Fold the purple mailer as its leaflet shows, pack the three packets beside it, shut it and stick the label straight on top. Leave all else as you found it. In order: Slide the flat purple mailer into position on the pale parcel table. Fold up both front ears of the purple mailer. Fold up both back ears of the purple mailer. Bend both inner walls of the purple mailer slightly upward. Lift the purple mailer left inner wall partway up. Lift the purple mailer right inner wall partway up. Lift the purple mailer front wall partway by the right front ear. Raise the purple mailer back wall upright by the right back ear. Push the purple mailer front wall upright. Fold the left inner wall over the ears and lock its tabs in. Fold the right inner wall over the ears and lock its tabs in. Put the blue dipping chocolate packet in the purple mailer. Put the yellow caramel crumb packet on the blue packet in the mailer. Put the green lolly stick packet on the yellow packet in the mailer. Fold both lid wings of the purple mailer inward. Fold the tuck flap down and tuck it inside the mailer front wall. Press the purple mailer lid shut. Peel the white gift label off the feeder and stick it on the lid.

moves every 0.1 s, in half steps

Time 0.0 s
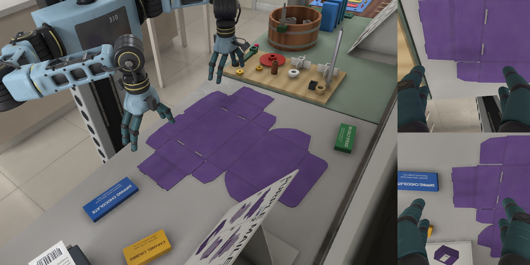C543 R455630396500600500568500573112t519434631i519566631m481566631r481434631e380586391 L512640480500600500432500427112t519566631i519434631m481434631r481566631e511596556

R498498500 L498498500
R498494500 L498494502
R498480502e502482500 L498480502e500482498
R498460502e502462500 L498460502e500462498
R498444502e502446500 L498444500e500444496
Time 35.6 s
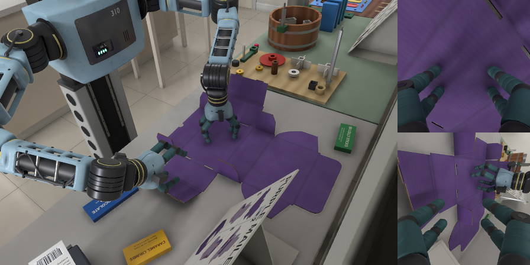C543 R470644373546560566534420549055t518464631i519535631m481536631r481465631e375597363 L502668428500600500599500514068t519543631i519459631m481460631r481546631e513593501

R458582440
R472578456e508522506
R484572476e516520504
R496566492
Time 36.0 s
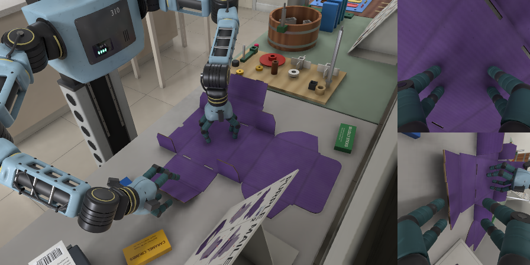C543 R465655367546560566534420549055t518464631i519535631m481536631r481465631e375601364 L502668428500600500599500514068t519543631i519459631m481460631r481547631e513592501

R506548508
R516528522
R522512532
R526504538
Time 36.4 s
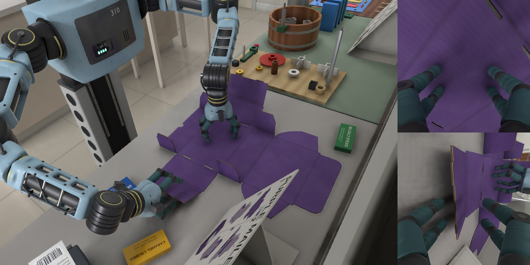C543 R467662369546560566535420549055t518464631i519535631m481536631r481465631e377603365 L502668428500600500599500514068t519543631i519459631m481460631r481547631e513592501

R524496536
R522486530
R518458524
R516432524
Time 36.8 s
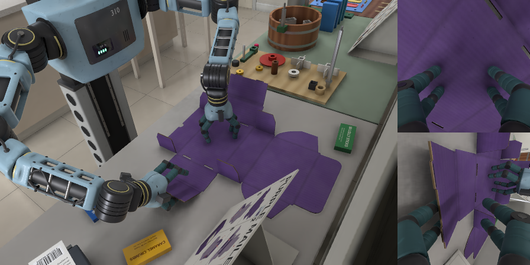C543 R471658374546560565535420549055t518464631i519535631m481536631r481464631e378603365 L502668428500600500599500514068t519543631i519459631m481460631r481547631e513592501

R522420532e496468492
R532424546
R542426560
R549426570
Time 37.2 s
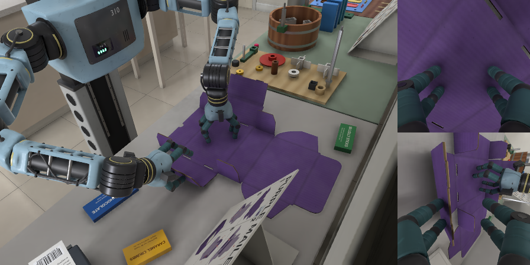C543 R475646381546561565535420549056t518463631i519535631m481536631r481464631e377598364 L502668428500600500599500514068t519543631i519459631m481460631r481547631e513592501

R555430578
R559436584
R565454591e550486502
R569470597e560492506
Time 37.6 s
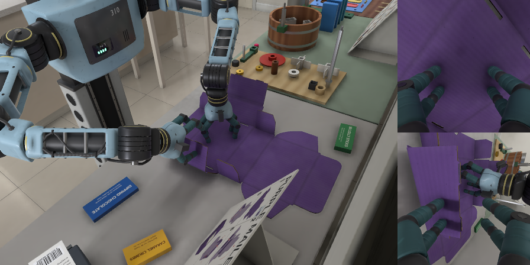C543 R484636394546561565535420550056t519464631i519535631m481536631r481464631e383596363 L502668428500600500599500514068t519543631i519459631m481460631r481547631e513592501

R567488597e562492508
R561492588
R542472562
R522444532
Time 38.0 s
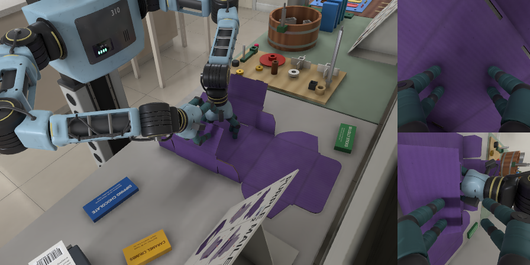C543 R493634407545561565535420550055t519464631i519535631m481536631r481464631e392594365 L502668428500600500599500514068t519543631i519459631m481460631r481547631e513592501

R506422508r500500501
R498416496t500500501
R496436494
hold
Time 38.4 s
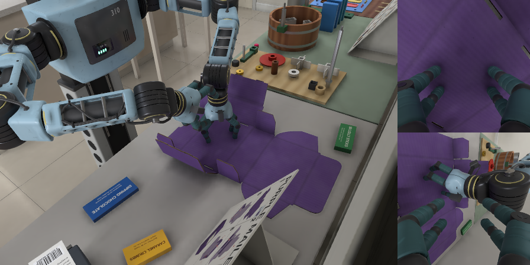C543 R493622407546560565535420549055t519464632i519535631m481536631r481464632e392590364 L502668428500600500599500514068t519543631i519459631m481460631r481547631e513592501

Rt500500499r500500499
Rt500500499
hold
hold
R468526510474498518500t500512500i500488500m500488500r500512500e494468496
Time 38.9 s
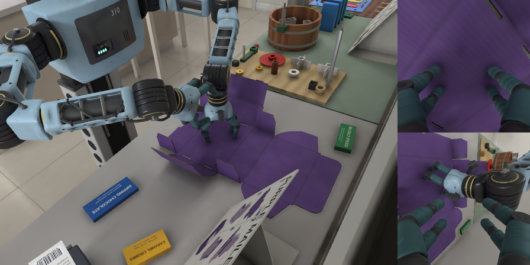C543 R493621406546560565535420549055t519464631i519535631m481536631r481464631e392589364 L502668428500600500599500514068t519543631i519459631m481460631r481547631e513592501

R432554521450498536500e496446498
R398582531428500551500t500512500i500488500m500488500r500512500e496428500
R382596533418500557500t500503499i500494499m500494499r500505499
R386604531416500559500t500512496i500481494m500480494r500519494
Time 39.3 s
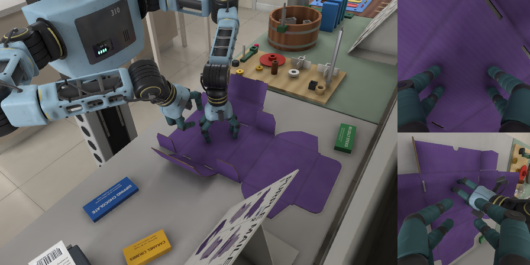C543 R480632410529585543549448570030t519477631i519523631m481523631r481476631e391581364 L502668428500600500599500514068t519543631i519459631m481460631r481547631e513593501

R400602525416500557500t500503500i500495499m500495499r500505499
R432594517430500547500t500512497i500482494m500482494r500518494
R462584510448500532500t500496502i500504502m500505502r500496502
R484574504470500520500t500496502i500507503m500507503r500493503
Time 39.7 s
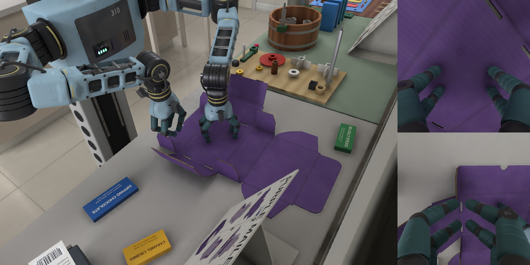C543 R466647413504600506557493582008t519486629i519510627m481510628r481490627e402575368 L502668428500600500599500514068t519543631i519459631m481460631r481547631e513593501

R496562504e540514516
R498542502r500495502e520510508
R500522502
R500510500
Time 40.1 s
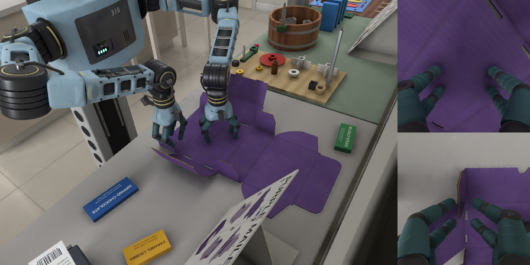C543 R466655413500600500557500582023t519480631i519519631m481519631r481480631e407577370 L502668428500600500599500514068t519543631i519459631m481460631r481547631e513592501

Rm500501500
hold
hold
Rt500505500i500495500m500494500r500505500
hold
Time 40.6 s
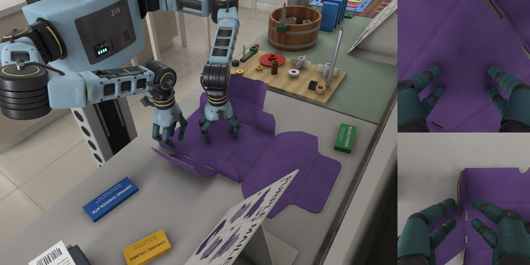C543 R466656413500600500557500582022t519481631i519519631m481519631r481481631e407577370 L502668428500600500599500514068t519543631i519459631m481460631r481547631e513592501

Rt500505500i500495500m500494500r500505500
Rt500505500i500495500m500494500r500505500
Rt500505500i500495500m500494500r500505500
Rt500506500i500495500m500494500r500505500
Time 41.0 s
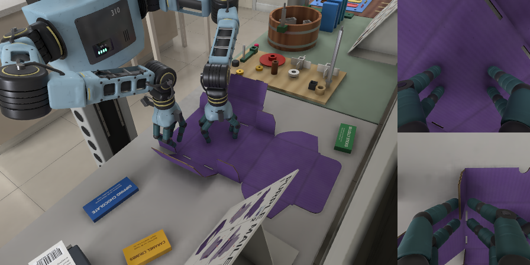C543 R466656413500600500557500582010t519487631i519513631m481512631r481487631e407577370 L502668428500600500599500514068t519543631i519459631m481460631r481547631e513592501

Rt500506500i500495500m500494500r500505500
Rt500506500i500495500m500494500r500505500
R508498494i500495500r500505500
R520494482t500506497i500491496m500492496r500508497
